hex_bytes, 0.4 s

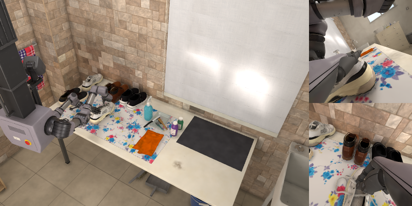R -426 1467 1766, -36 93 0, 56 21 80, 0, tips 14 42 124, 21 49 125, 5 44 63, -12 43 57, -28 40 51. L -530 1546 1640, 41 87 -28, -84 48 26, 33, tips 56 -103 75, 31 -149 90, 5 -153 102, -20 -144 97, -44 -122 85. Base. Camera 2333, 1 64 77, 100 -2 0

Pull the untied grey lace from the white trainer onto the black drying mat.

8AC7CD7537EC81379AFFF800800800800800800800800800800800800800800800800800800800800800B1E8008008008008017F480080080080080C80680380E815800800800
